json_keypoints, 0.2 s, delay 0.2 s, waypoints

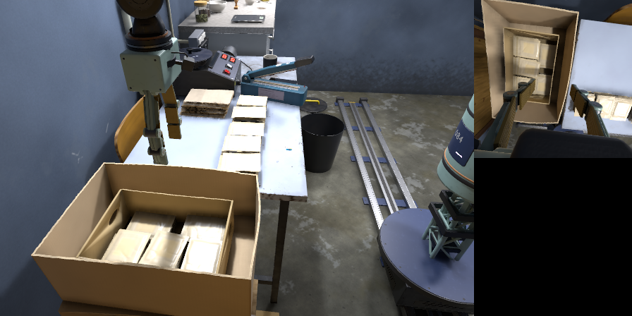R 1029 331 985, 1 0 -100, -2 -100 0, 100. Base. Camera 774 926 1409, 11 -79 -61, -99 -12 -2
{"arm": {"points": [1028.1, 331.1, 1105.1, 1030.5, 391.2, 985.2, 1027.9, 271.4, 985.0]}, "base": [0.0, 0.0, 0.000]}

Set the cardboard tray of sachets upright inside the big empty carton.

{"arm": {"points": [1030.1, 331.5, 1111.2, 1031.2, 391.8, 991.0, 1028.5, 270.8, 991.3]}, "base": [0.2, 0.3, 0.000]}
